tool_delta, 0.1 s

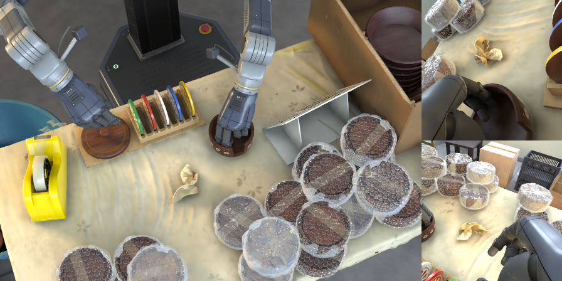R -244 1226 794, 39 89 23, 50 0 -87, 19, tips 15 23 125, 15 71 126, 6 43 75, -10 41 66, -21 39 59. L 22 1384 835, 0 100 0, 44 0 90, 39, tips 14 -20 124, 21 -82 126, 3 -67 123, -10 -38 58, -17 -27 75. Camera 1408, -2 86 51, 100 2 0

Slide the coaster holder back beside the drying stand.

R500500500500500500499t500500500i500500500m500500500r500500500l500500500 L498491502500500519511t498503500i500496500m501487504r500500501l501499496
